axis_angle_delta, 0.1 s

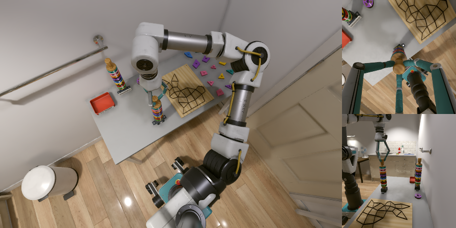R 463 -195 1056, 0 0 -100, -98 -22 0, 23, tips 0 -18 198, 16 9 198, -15 10 198. Camera 167 -43 1717, 27 -23 -93, -64 -77 0

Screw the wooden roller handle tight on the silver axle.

position: 0.0 0.0 0.2; rotation: 0.00 0.00 -1.00 26.5; gripper: 3.4; thumb: 0.0 3.1 -1.3; index: -4.0 -2.3 -2.2; middle: 3.9 -2.6 -2.2
